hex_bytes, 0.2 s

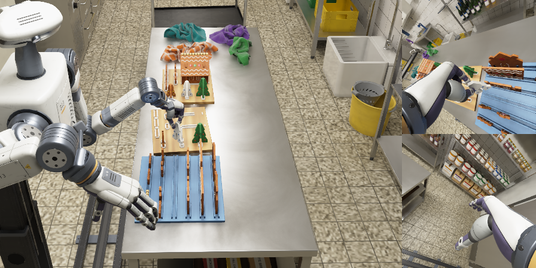R -154 759 746, 0 100 0, 100 0 1, 96, tips 15 -12 123, 21 106 124, 4 106 125, -13 107 122, -28 104 102. L -91 1125 1604, 1 100 1, -74 1 -67, 0, tips 15 -38 124, 16 -56 125, 7 -45 63, -10 -42 56, -22 -42 51. Base. Camera 2189, 0 59 81, 100 -1 0

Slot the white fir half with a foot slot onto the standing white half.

80080080080080080000080080080080080080080080080080080080080080080073F73D7628097F963FFE7800800800800800800800800800800800800800800800800800800
